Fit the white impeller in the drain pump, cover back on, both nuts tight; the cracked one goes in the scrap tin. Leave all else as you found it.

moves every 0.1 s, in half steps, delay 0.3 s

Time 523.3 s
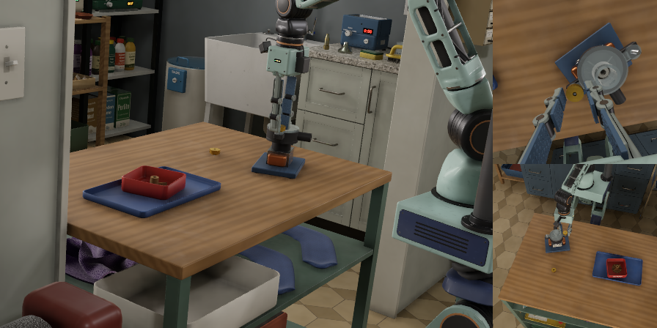C517 R528619730499600501551499586034e581519665

R500500500502386499500
R500500500502388499500
R500500500499388498500e508498512
R500500500499386498500
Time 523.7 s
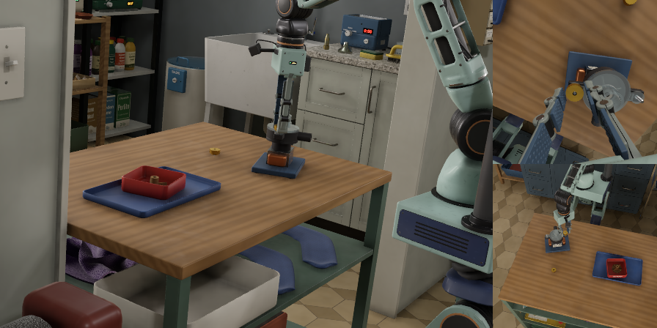C517 R529619730499600501472499596034e585518669

R500500500500388500500
R500498500500390500500
R500500500500388500500
R500500500500388500500
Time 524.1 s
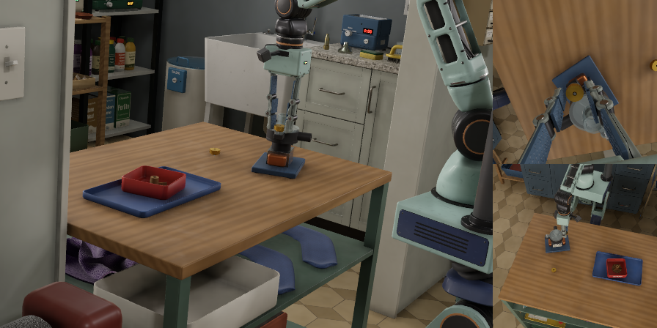C517 R528619730500600501410499543034e588517672

R502500499502388499500
R500500500502388499500
R500500500499388498500
R501500502499388498500
